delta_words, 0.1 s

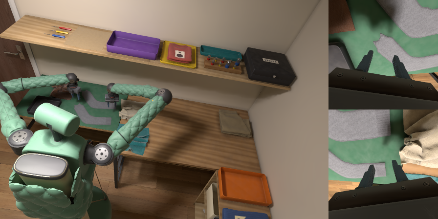R -256 1427 1305, -4 100 0, 98 4 19, 46. L -576 1427 1363, 4 100 -3, 92 -5 -39, 52. Base. Camera 1547, 11 73 68, 99 -15 0

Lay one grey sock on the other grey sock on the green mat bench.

R left 6 down 15 near 23 tipnear 1 cw 2 tipleft 1 L right 1 down 15 away 5 cw 9 tipright 1 B500500500
